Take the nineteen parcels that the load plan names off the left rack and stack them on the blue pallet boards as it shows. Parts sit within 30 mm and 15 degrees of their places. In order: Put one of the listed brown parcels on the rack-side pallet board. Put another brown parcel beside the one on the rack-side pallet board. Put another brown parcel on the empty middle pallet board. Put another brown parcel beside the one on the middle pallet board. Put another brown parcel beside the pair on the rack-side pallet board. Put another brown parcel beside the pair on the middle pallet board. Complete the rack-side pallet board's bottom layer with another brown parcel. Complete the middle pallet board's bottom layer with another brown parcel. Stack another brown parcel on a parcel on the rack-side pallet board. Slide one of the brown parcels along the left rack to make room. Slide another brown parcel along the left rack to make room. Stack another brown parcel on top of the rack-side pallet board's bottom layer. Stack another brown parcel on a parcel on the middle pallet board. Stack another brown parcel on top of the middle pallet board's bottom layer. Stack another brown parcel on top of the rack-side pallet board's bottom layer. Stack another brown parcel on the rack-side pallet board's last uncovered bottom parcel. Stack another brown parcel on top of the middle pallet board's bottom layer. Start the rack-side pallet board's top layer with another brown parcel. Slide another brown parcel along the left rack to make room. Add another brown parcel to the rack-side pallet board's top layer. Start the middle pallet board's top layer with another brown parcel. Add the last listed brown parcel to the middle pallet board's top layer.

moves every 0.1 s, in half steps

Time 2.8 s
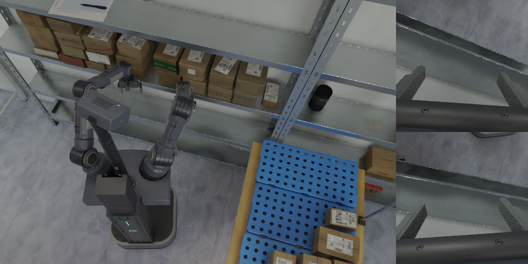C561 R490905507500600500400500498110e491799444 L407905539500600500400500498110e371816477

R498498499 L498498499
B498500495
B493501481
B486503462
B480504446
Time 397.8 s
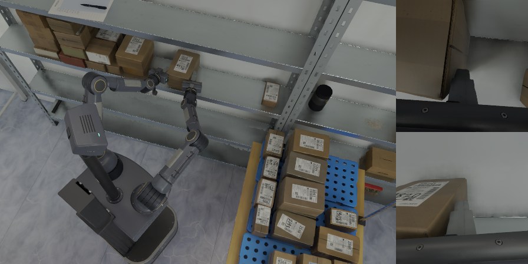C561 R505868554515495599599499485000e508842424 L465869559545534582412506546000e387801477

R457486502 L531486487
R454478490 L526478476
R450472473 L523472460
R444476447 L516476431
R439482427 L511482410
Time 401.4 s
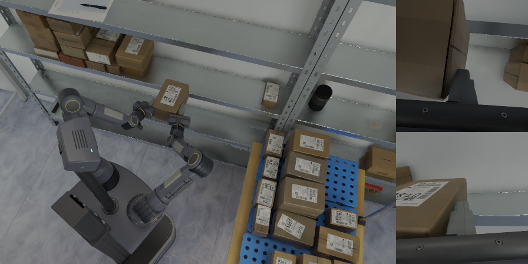C561 R490864492516496599599499484000e512818382 L450864498545535582411506546000e370788442

B503495492
B504494490
B505493488
B506492487
B506491486
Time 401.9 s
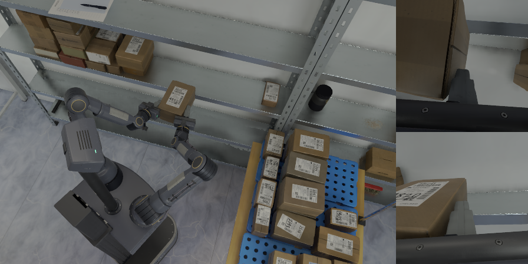C561 R497864489519496598598499481000e516818378 L458864496548535581413506549000e377788443

B506491485
B506491485
B506491485
B505491486
B505492487
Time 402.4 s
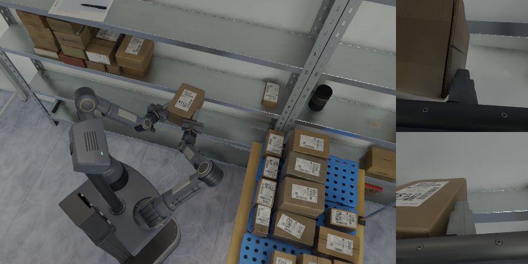C561 R510864483525496597597499475000e522818371 L472864492552535578416506554000e386788443

B504493489
B504494490
B503495492
B503497494
hold
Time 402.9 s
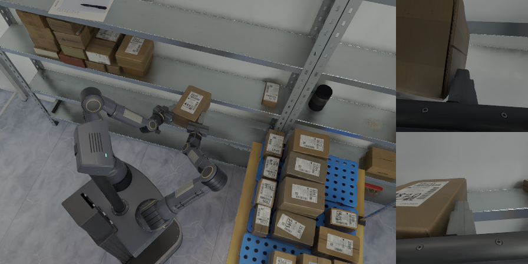C561 R517864479528496596596499472000e525818367 L479864490555535576418506556000e392788443

hold
B500499498
B501497496
B503496493
B504495491
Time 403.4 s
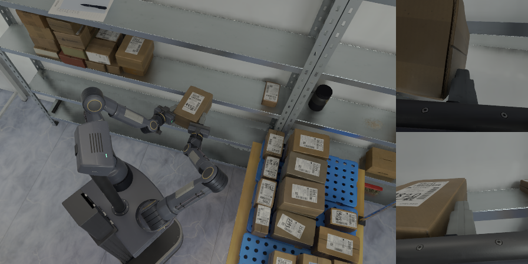C561 R519864478529496596596499471000e527818365 L481864489555535576418506557000e394788444

B505493489
B505492488
B505492487
B506492486
B506491485
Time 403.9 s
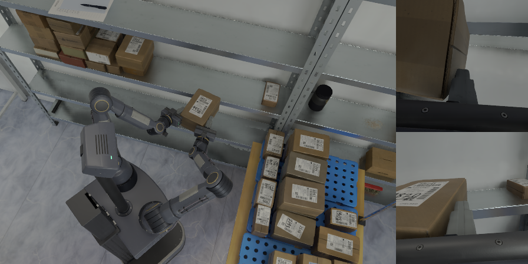C561 R528864473533496594594499467000e531818360 L490864485558535573421506560000e402788444

B506491485
B506491486
B505492487
B505493488
B504494489
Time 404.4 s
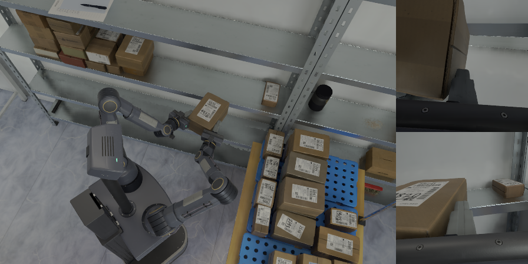C561 R539864465538496592592499462000e536818353 L503864480562535570424506565000e411788443

B504495492
B502496494
B502497496
hold
B501499498
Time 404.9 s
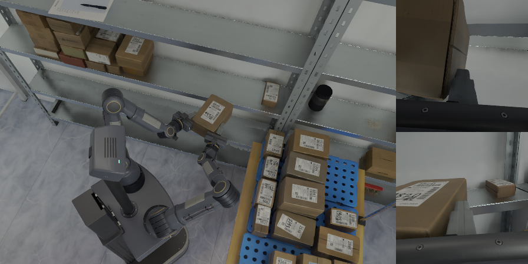C561 R543864462540496592592499460000e538818350 L507864477564535569425506566000e415788443

B501498497
B502497494
B503495492
B504494490
B505493488
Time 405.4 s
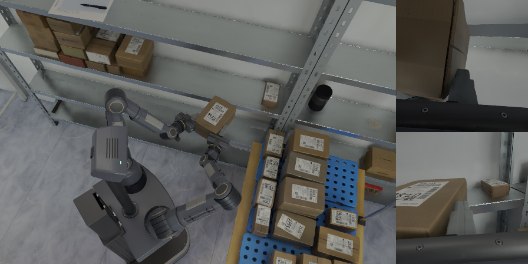C561 R548864459542496591591499458000e539818347 L512864475565535567427506568000e419788442

B505492487
B506491486
B506491486
B506491485
B506492486
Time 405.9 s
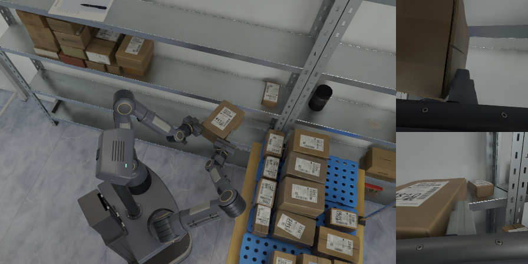C561 R558864451546496588588499453000e544818339 L522864469569535564430506571000e428788441

B506492486
B505492487
B504493489
B503495491
B503496493
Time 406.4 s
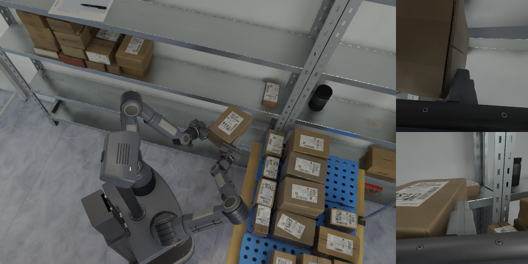C561 R566864444550496586586499450000e547818333 L531864463571535561433506574000e436788439

B502497495
hold
B501499499
B501499498
B502497495
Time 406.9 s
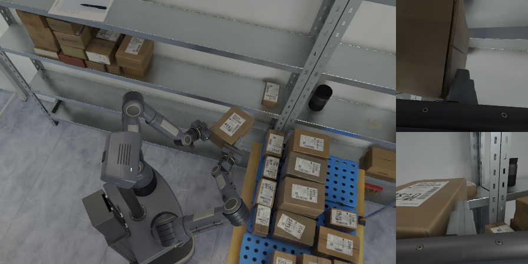C561 R567864442551496586586499449000e548818331 L533864462572535560434506575000e438788439

B503495492
B504494490
B505493489
B505492487
B506492486
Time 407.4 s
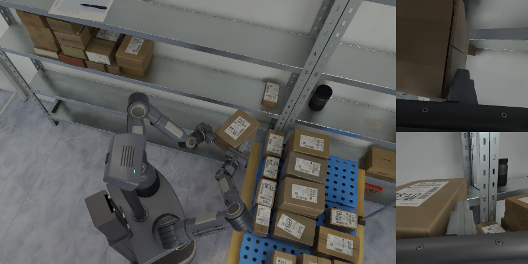C561 R574864436554496584584499446000e550818326 L540864457574535558437506577000e444788437

B506492486
B506491486
B506491485
B505491486
B505492487
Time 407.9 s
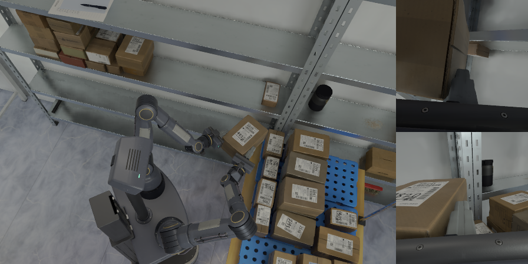C561 R583864426558496581581499441000e553818318 L550864449577535554441506581000e453788434

B505493489
B504495490
B503496492
B502497494
hold
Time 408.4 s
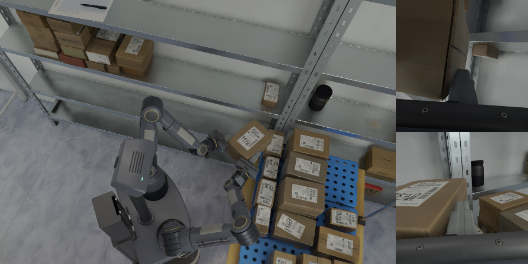C561 R588864421561496579579499439000e555818313 L556864444579535551444506582000e458788433

B500499499
B501498498
B502497496
B503496493
B504495491
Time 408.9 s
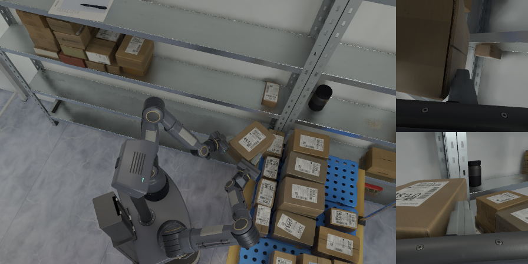C561 R590864418562496578578499438000e555818311 L558864442579535550445506583000e461788432

B504493489
B505492488
B505492486
B506492486
B506491485
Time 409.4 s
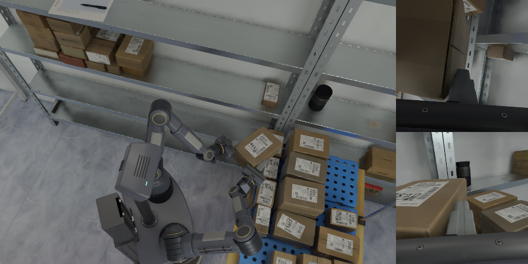C561 R596864410565496576576499435000e557818303 L565864435581535547448506585000e468788429

B506491486
B506491486
B505492487
B505493488
B504494490
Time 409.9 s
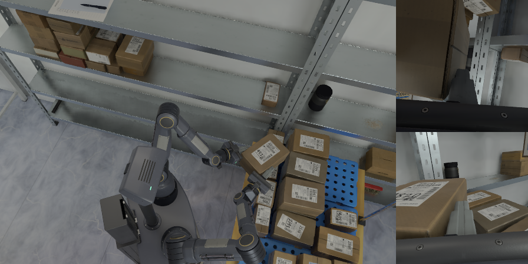C561 R604864399569496572572499431000e559818295 L574864426584535543453506588000e476788425

B503495492
B502496494
B502498496
hold
B502498496
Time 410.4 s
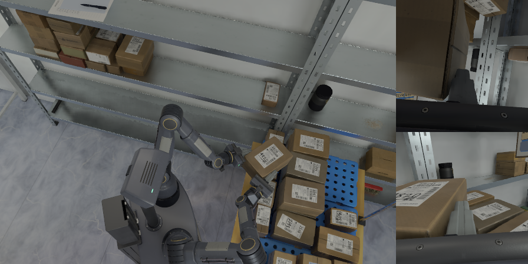C561 R606864395571496571571499429000e560818292 L578864422584535541454506589000e479788423

B503495493
B504494490
B504494490
B503496493
hold
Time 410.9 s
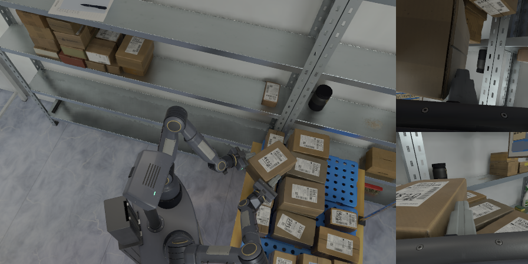C561 R610864389573496569569499427000e561818288 L582864417586535539457506590000e484788421

hold
hold
hold
hold
R476490503502496497500 L524494458499516497500
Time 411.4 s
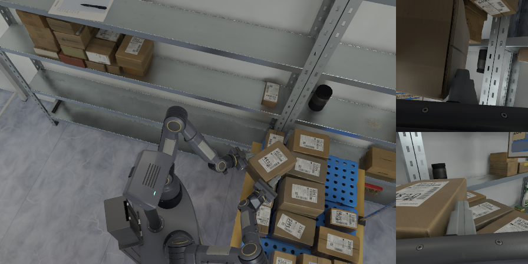C561 R610864389573496569569499427000e561818288 L582864417586535539457506590000e484788421

R484490477502504497500 L535492442499524497500
R492490448501514498500 L551492419498532496500
R498490428501520498500 L562492402498538496500
R502492419502522497500e480482476 L569492392499540497500
R502492419502524497500e480482479 L569492389499542497500
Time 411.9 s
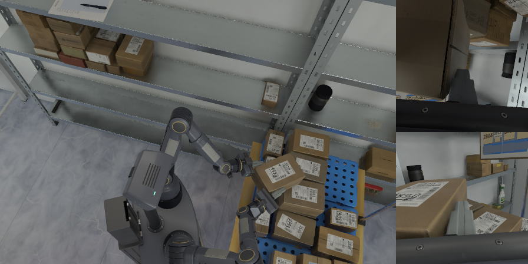C561 R614864372583496556556499417000e556814281 L591864405591535522474507596000e490789420

R503492422502524497500e484486481 L567492388499542497500
R502490423502524497500 L564492386499542497500
R503490425502524497500 L563494383499540497500
R504490427501524498500 L561494382497540498500
R505490426499524497500 L559492378497542498500
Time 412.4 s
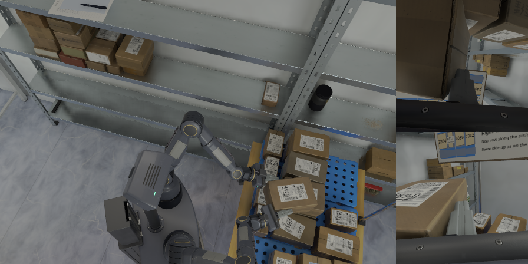C561 R620864343596496526526499404000e551810275 L609864382594534493505506600000e503794419

R505492429499524497500 L556492379499542497500
R508492428501524496500 L556492376499542497500
R508494432502524497500 L553496376498540499500
R508502442499520497500 L546504384497538498500
R505514460499514497500 L535518400497532498500
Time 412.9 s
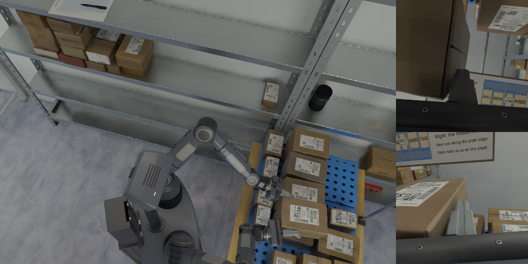C561 R624865319600496499499499400000e549809270 L624865359588534467533506594000e518803417

R505540489499506497500 L520542429497522498500
R504562512 L506564453498514499500
R502576526 L498580467
R500576529e556570524 L497580469e553576522
R500580529e555574526 L497582469e551580521
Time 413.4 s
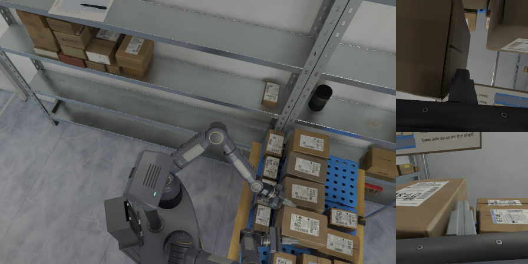C561 R626882314600496493492498400000e560822272 L629882354585534461540506592000e530818421

R501574530e546572524 L496576471e544576513
R500560529 L494562469e535564505
R498542528 L493546468
R495526528 L490528469
R495518528 L490520469
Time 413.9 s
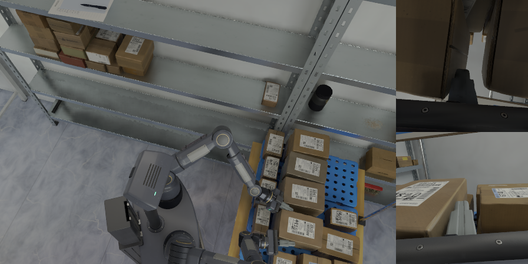C561 R627898315600496493493498400000e568836274 L630898354585534461540506592000e537831424

R495510528 L490512469
R495504528 L490506469
hold
R496496527501492498500 L489500466
R496496527
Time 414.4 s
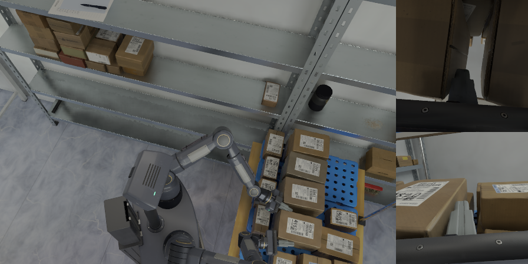C561 R627900315600495493493498400000e569838275 L630900355586534461540506592000e538833424

hold
R496496524 L491498467
R496496517 L493498475
R494494505 L495498487
R492494497 L498498496
R494492491 L495496507
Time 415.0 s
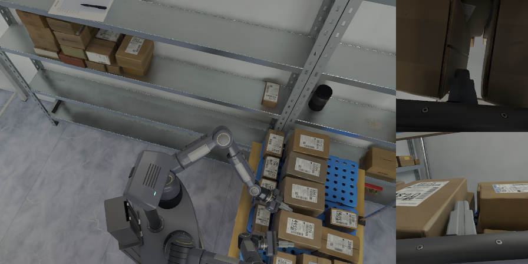C561 R627900314600495495495499400000e568838274 L630900355585534458542506591000e538834426

R496492492 L475492515
L452488518
R496498499 L437486518
L439486519
L439486519
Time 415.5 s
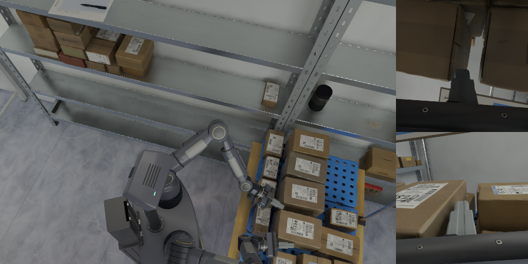C561 R627899313600495496496499400000e567837272 L618897359584534458543507590000e532829432

R499498502 L440486517
R501496513 L448484513
R505494525 L458482512
R506494533 L462480510
R507494536 L464478510
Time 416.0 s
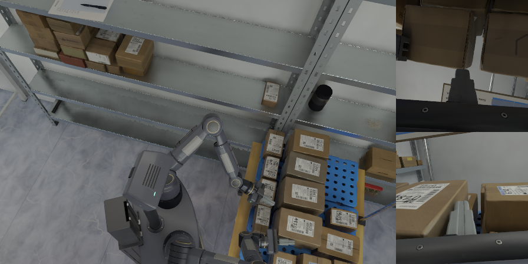C561 R628899318600495496496499400000e568838275 L606893362584534458543507590000e525822436

R507492536 L464478510
R505492532 L466480508
R499494516 L477486506
R486496500 L489494502
R457492499 L494498501
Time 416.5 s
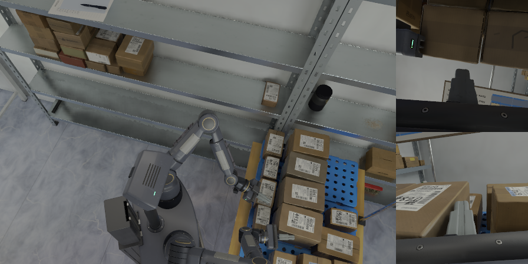C561 R627898322600495496496499400000e569838278 L600890364584534458543507590000e520818438

R426488510e500494517 L492498502
R408486522 L489498502
R407486523 L489498502
R409484520501500503500 L491494503
R417478516503498507500 L489490502
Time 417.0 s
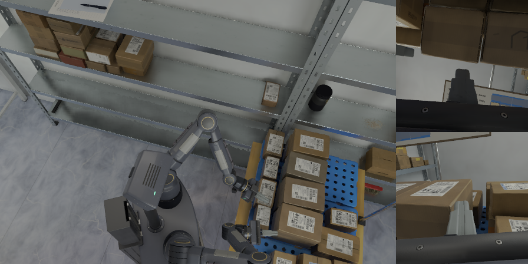C561 R607895326600496497496499400000e570838282 L599890364584534458543507590000e519817438

R433466510505496518500 L486480503500498500500
R448456505505492528500 L486468503
R453448502505490532500 L486460503501496498500
R454448503506490533500 L486462503
R454448503506490533500 L486462503e472472495
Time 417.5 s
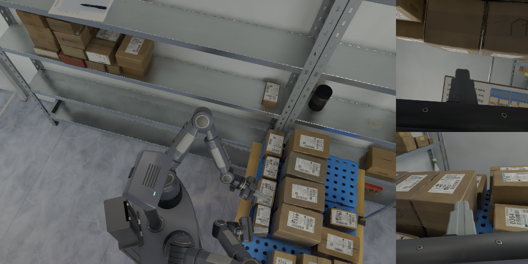C561 R592883328598522504504504400000e559821274 L595882365585533460541506591000e513810436

R456452501506490533500 L489464505500498500500e471474497
R469468503504494522500 L491476503e482484495
L494490501500498500500e495494497
hold
R501500498 L500500500
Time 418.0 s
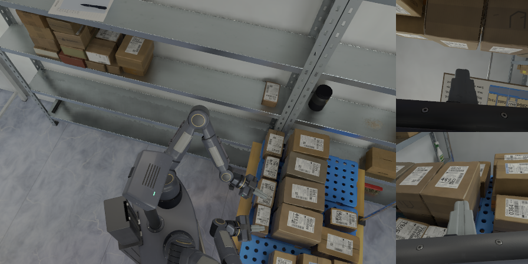C561 R588878329594534508506507400000e544806266 L594878366586534461540506592000e509806436

R496496502 L496498502
R494488520499496497500 L485490521500496500500
R491478545501490496500 L477482547500490500500
R487464571502486494500 L466474578500484500500
R483454595502482494500 L454466602500478500500
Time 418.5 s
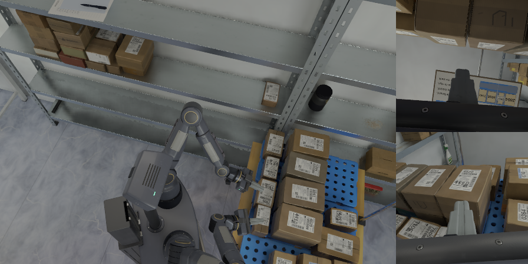C561 R586873339594531515514507401000e545806270 L589874377588534468532506595000e501802438

R483448607500480493500 L448462615499476502500
R480448607501478491500 L446462614499476502500
R481448606501478491500 L448462615499476502500
R481448606501478491500 L446462614502476501500
R482448604500480493500 L448464612502476501500
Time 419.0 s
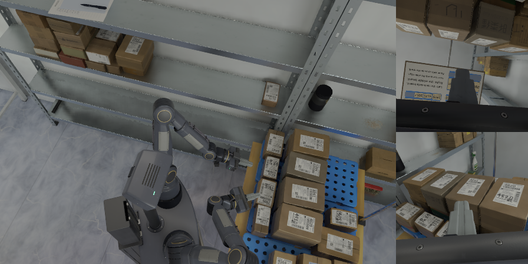C561 R582860366591524532532506405000e548804283 L576865406593535487511507599000e471791433

R481448606503478492500 L448462615499474502500
R481448606503478492500 L448462615499474502500
R480448603501478491500 L448462612499476502500
R479448605500478493500e510510548 L446462614499476502500
R482450601502480494500 L447462609499476502500
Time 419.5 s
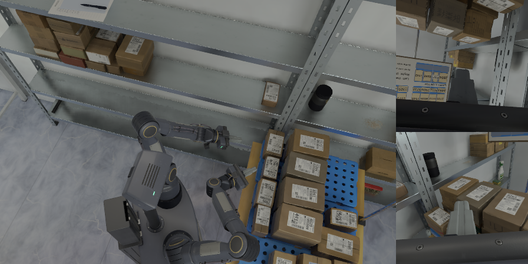C561 R577847394585519549549504413000e551805296 L563856436593536507489507599000e454784411

R485460582502484494500 L457468587499480502500
R488470557502488494500 L469476563500486500500e494496469
R492484529501492496500 L483488532
L492494512500496500500
hold
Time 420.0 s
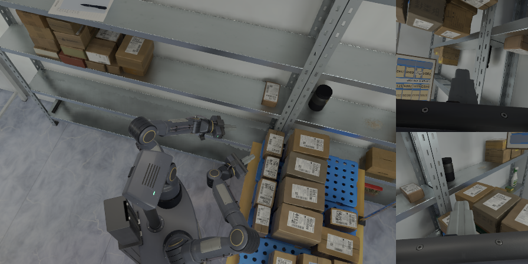C561 R575842405582516555556503417000e552807303 L558852448592537515480508598000e451783404

L498498496500500500500
R498498496
hold
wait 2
R501498496
hold
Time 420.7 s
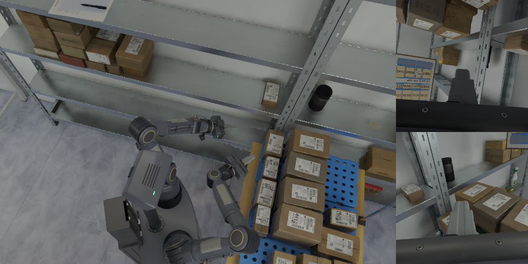C561 R576842404582516555556503417000e552807302 L558852448592537515481508598000e451783404

hold
hold
B499502502
B498507508
B495515516
B492523525
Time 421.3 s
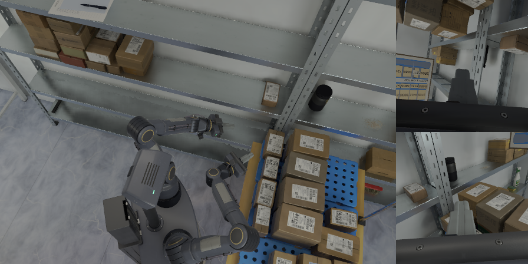C561 R573842408580516557558503418000e551806306 L554852451591537517479507597000e448783406

B488531534
R493498503500500500500 B485538541
B482545549
B479551556
B477556563
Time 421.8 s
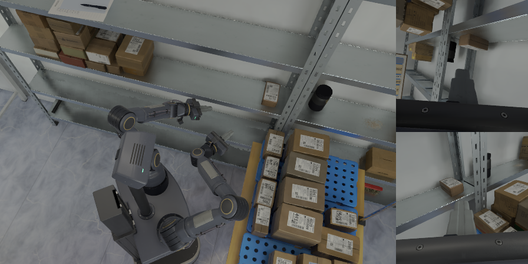C561 R551842437572516568568503427000e542806337 L527852477588537529466507594000e425783420

B475561567
B474563570
B472566574
B471567576
B470570578
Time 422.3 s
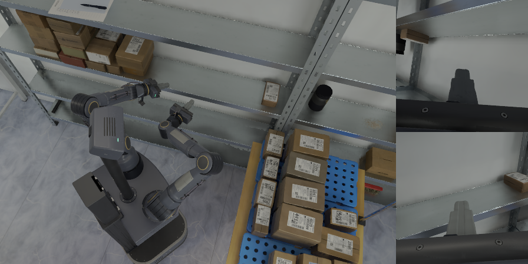C561 R496842487551516585585503448000e517806384 L462852519577537552441508581000e383783434

B471569576
B471568575
B472566574
B474561569
B476557564
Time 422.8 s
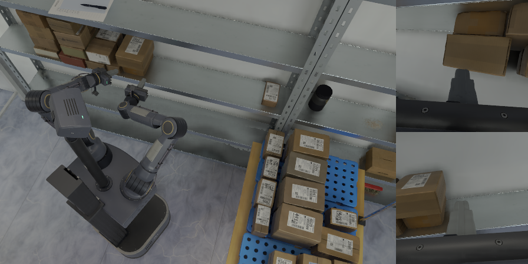C561 R431842518527516595596503473000e479806424 L389852540560537571422508562000e337783437

B478554559
B480550555
B483542547
B486536540
B489528531
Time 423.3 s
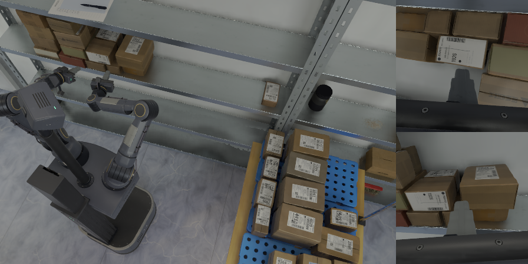C561 R383842529509516598600503491000e448806445 L338852542547537581412508547000e305783432

B493521522
B496512513
hold
hold
hold
